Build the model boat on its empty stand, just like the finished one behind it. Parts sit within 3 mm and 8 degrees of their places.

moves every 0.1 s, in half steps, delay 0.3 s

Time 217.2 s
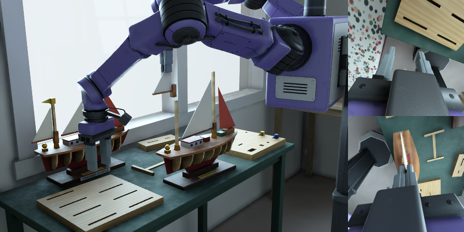C514 R493546588500600500431500572005e572482616 L448599509500600500551500586044e506502466

R502516499
R500518500
R501514502
hold
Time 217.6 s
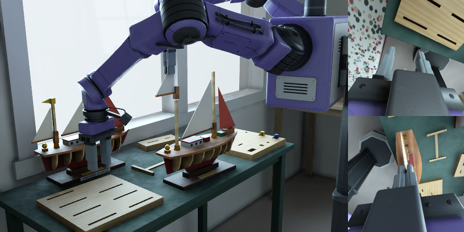C514 R495547586500600500431500572005e573481616 L448599509500600500551500586044e506502466

hold
hold
R500530500
R500560500
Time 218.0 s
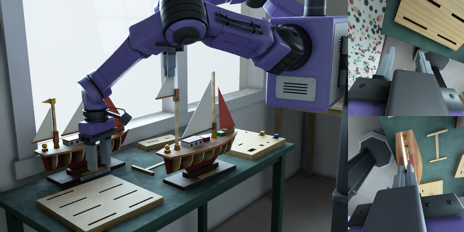C514 R495549586500600500431500572005e573481616 L448599509500600500551500586044e506502466

R500592500e483528511
R500608500
R500616500
R501618502
R501616502e476548505
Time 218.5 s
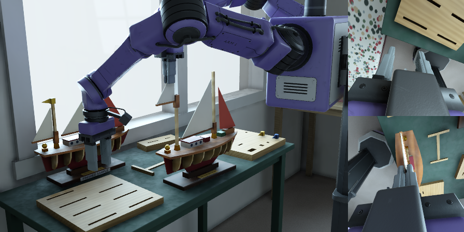C514 R495556586500600500431500572005e571484616 L448599509500600500551500586044e506502466

R502610499e477556513
R502588499e483548513
R500564500
R501534502
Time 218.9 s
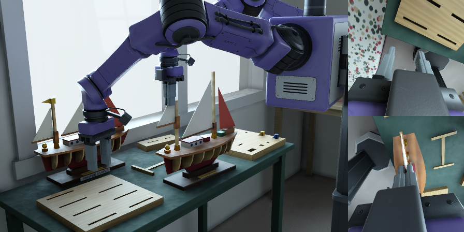C514 R495576586500600500431500572005e567491617 L448599509500600500551500586044e505502466

hold
hold
hold
hold
